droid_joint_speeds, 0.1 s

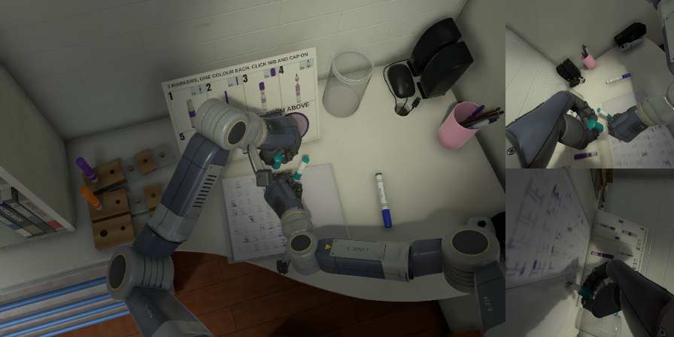R joints -6 59 -105 66 -6 -62 37, 557 98 52, 71 -40 -58, 49 87 0, 13, tips 14 33 124, 23 61 124, 6 61 125, -10 43 56, -22 42 51. L joints 36 60 -51 85 69 -88 -28, 541 143 240, -1 2 -100, -51 86 2, 10, tips 15 -32 124, 24 -57 126, 6 -57 125, -10 -43 56, -22 -42 51. Torso joints 580. Base. Camera 137 178 1132, 39 1 -92, 7 -100 1

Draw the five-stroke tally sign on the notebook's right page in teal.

[0.03, -0.04, -0.02, -0.10, -0.05, 0.11, 0.04, 1.00, 0.000, 0.000, 0.000, 0.000, 0.000, 0.000, 0.000, 0.000, 0.000, 0.000, 0.000, 0.000, 0.000, 0.000, 0.000, 0.00, 0.00, 0.00, 0.00, 0.00, 0.00, 0.00, 1.00, 0.000, 0.000, 0.000, 0.000, 0.000, 0.000, 0.000, 0.000, 0.000, 0.000, 0.000, 0.000, 0.000, 0.000, 0.000, 0.000, 0.000, 0.000, 0.00]
